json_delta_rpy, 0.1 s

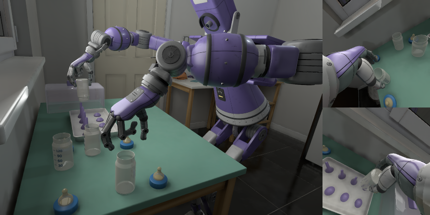R 656 -253 954, -5 7 -100, 100 -3 -5, 44, tips 15 15 124, 23 75 126, 6 74 125, -10 43 56. L 610 265 916, -5 -7 -100, -100 -5 5, 72, tips 15 -3 125, 24 -90 126, 7 -90 125, -10 -40 66. Base. Camera 750 677 1142, -46 -83 -30, -88 47 7

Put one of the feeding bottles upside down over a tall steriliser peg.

{"right": {"position": {"x": 3.2, "y": -2.6, "z": -1.1}, "rotation": {"roll": -1.3, "pitch": -1.0, "yaw": 1.3}, "grip": 0.30}, "left": {"position": {"x": 2.1, "y": 3.0, "z": -1.9}, "rotation": {"roll": 1.3, "pitch": -0.8, "yaw": -1.2}}}
